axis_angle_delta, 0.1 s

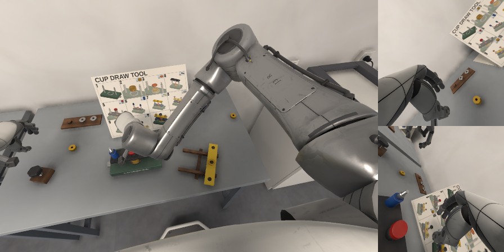R 552 133 1014, 44 -11 -89, 74 61 29, 41, tips 14 22 134, 26 80 135, 7 79 135, -11 43 71. L 554 497 1042, 32 18 -93, -94 13 -30, 44, tips 14 -21 134, 25 -80 135, 7 -81 135, -11 -44 71. Base. Camera 128 -11 1555, 59 -12 -80, -20 -98 0

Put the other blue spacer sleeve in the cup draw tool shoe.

right position: 2.7 -5.1 0.5; rotation: 0.58 -0.72 -0.36 4.1; gripper: 4.2; thumb: 0.0 0.0 0.0; ring: 0.0 0.0 0.0
left position: 0.0 0.0 0.0; rotation: 0.60 0.16 -0.78 0.1; gripper: 4.4; thumb: 0.0 0.0 0.0; ring: 0.0 0.0 0.0
base: 0.0 0.0 0.0
